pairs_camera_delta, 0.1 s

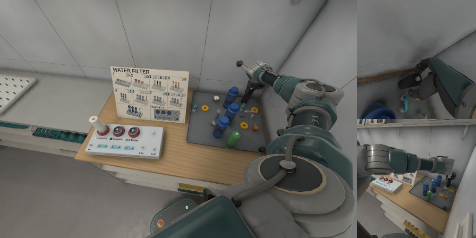R 437 -178 854, 1 56 83, 81 -50 33, 54, tips 15 12 124, 24 81 125, 6 81 125, -10 40 66, -22 39 59. Base. Head -27 56. Camera 725, 0 -56 -83

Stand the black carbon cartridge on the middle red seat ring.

position x=+0 y=+1 z=+2 rotation rx=+0.1 ry=+0.0 rz=+0.0 grip=+1 thumb thumb_x=+0 thumb_y=+0 thumb_z=+0 index index_x=+0 index_y=+0 index_z=+0 ring ring_x=+0 ring_y=+0 ring_z=-1 little little_x=+1 little_y=+0 little_z=-1 | base forward=+0 left=+0 turn_left=+0.0 | head pan=+0.1 tilt=+0.0
